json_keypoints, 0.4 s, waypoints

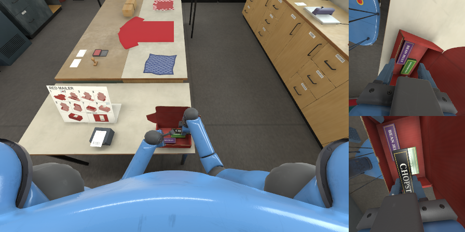R 432 -61 929, 0 11 -99, 100 -4 0, 31. L 377 79 926, 30 -12 -95, 94 19 28, 64. Base. Head 0 60. Camera 97 2 1719, 50 0 -87, 0 -100 0
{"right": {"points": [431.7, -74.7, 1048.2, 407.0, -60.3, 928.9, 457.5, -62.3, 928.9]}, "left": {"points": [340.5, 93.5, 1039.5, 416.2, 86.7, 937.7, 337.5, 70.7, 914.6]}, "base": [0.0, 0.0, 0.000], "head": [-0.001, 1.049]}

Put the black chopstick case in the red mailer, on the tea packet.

{"right": {"points": [451.8, 3.6, 1038.5, 441.8, 3.9, 918.5, 461.8, 3.3, 918.5]}, "left": {"points": [278.1, 161.4, 1037.5, 371.1, 160.4, 950.9, 300.6, 132.3, 915.8]}, "base": [0.0, 0.1, 0.000]}
